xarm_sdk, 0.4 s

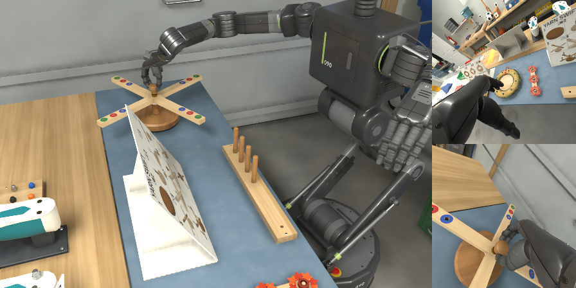R 546 -446 155, 1 1 -100, 36 -93 0, 29, tips 15 25 124, 24 68 125, 7 69 125, -10 43 56, -22 42 51. L 362 463 385, 0 0 -100, -96 -29 0, 96, tips 15 12 123, 21 -106 124, 4 -106 125, -13 -107 122, -28 -104 102. Base. Camera 989 866 852, -39 -72 -58, -88 47 0
right.set_servo_cartesian([545.9, -446.0, 155.5, -179.7, -0.5, 21.1])
right.set_gripper_position(253)
right.move_thumb(14.8, 25.3, 124.4)
right.move_index(23.7, 68.5, 125.0)
right.move_middle(6.7, 69.1, 125.1)
right.move_ring(-10.3, 42.9, 55.5)
right.move_little(-22.0, 41.9, 50.7)
left.set_servo_cartesian([361.6, 463.0, 384.6, -179.7, -0.1, -72.9])
left.set_gripper_position(850)
left.move_thumb(15.1, 12.0, 123.1)
left.move_index(21.1, -105.7, 124.2)
left.move_middle(4.0, -106.2, 125.3)
left.move_ring(-12.5, -106.9, 121.6)
left.move_little(-28.1, -104.4, 102.2)
base.move(0.0, 0.0, 0.0)

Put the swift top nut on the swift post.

right.set_servo_cartesian([547.3, -443.0, 154.4, -180.0, 0.2, -10.7])
right.set_gripper_position(124)
right.move_thumb(16.5, 30.5, 123.4)
right.move_index(23.2, 65.2, 124.5)
right.move_middle(6.7, 65.8, 124.6)
right.move_ring(-10.6, 42.4, 56.0)
right.move_little(-21.3, 41.0, 51.5)
left.set_servo_cartesian([362.2, 463.6, 384.1, -179.8, -0.2, -72.9])
base.move(0.0, 0.1, 0.0)
